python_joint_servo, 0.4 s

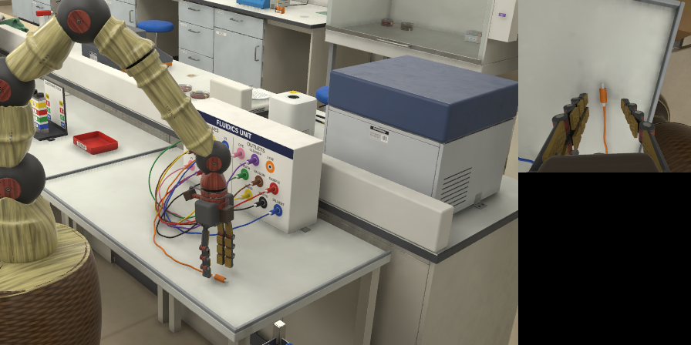R joints 39 1 38 106 -4 33 41, 383 -301 46, 1 -5 -100, -98 -21 0, 58. Torso joints 131. Base. Camera -499 -1369 889, 63 67 -39, 74 -67 4
arm.servo_j([0.687, 0.011, 0.662, 1.843, -0.062, 0.583, 0.718])
arm.gripper.move(0.058)
torso.move(0.131)
base.move(0.000, 0.000, 0.000)

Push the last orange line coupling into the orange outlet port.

arm.servo_j([0.686, 0.017, 0.667, 1.841, -0.065, 0.572, 0.709])
arm.gripper.move(0.025)
